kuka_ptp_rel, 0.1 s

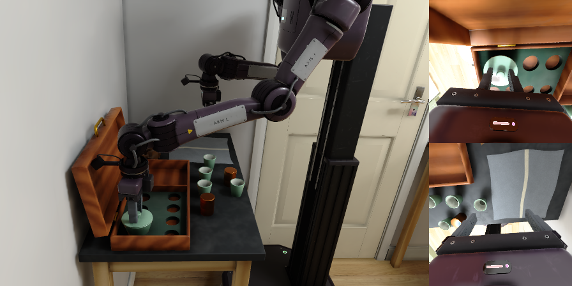R joints -13 5 -20 115 -1 -101 22, 357 -115 167, 0 0 -100, 0 -100 0, 110. L joints 26 6 10 52 -3 -79 -17, 567 330 70, 0 0 -100, -14 -99 0, 34. Torso joints 945. Base. Camera 454 1041 600, -10 -90 -41, -99 8 6

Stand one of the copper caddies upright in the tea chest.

L: PTP_REL {A1 -0.24, A2 -0.06, A3 0.05, A4 0.74, A5 -0.03, A6 -0.50, A7 0.02}
